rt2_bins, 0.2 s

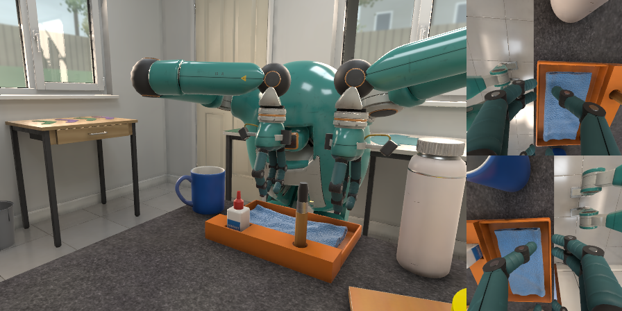R 361 50 64, 4 0 -100, -100 4 -4, 23, tips 0 -20 146, 12 20 147, -12 19 147. L 371 213 64, 6 -1 -100, 100 -6 6, 22, tips 0 20 145, 12 -19 147, -12 -19 147. Base. Camera 966 331 273, -83 -51 -20, -53 85 1

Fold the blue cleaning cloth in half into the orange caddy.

0 122 129 155 128 128 128 210 128 128 128 128 128 128 128 128 128 122 129 155 128 128 128 210 128 128 128 128 128 128 128 128 128 128 128 128
